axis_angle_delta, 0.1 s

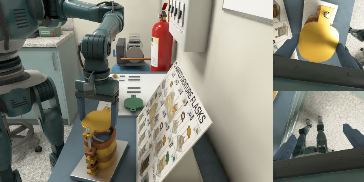R 378 -176 1225, 0 0 -100, 0 -100 0, 110. L 559 109 1004, -3 -5 -100, -82 -57 5, 87. Base. Camera 1038 -150 1347, -69 58 -43, 65 76 0

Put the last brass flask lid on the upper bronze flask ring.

right position: 0.0 0.0 0.0
left position: -0.1 0.0 -1.6; rotation: 0.51 -0.86 -0.02 2.3; gripper: 7.8
base: 0.0 0.0 0.0
